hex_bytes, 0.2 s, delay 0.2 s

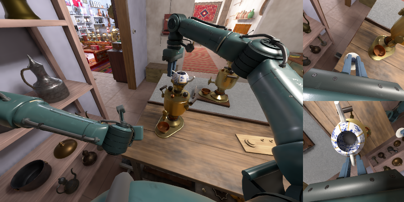R 102 214 509, 0 100 -1, -66 -1 -75, 17. L -86 389 282, 0 75 66, 100 0 1, 13. Base. Head -14 38. Camera 552, 0 62 79, 100 0 0

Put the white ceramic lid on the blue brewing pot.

80380079E800800800CA2800800800800800800FFF800800800800800
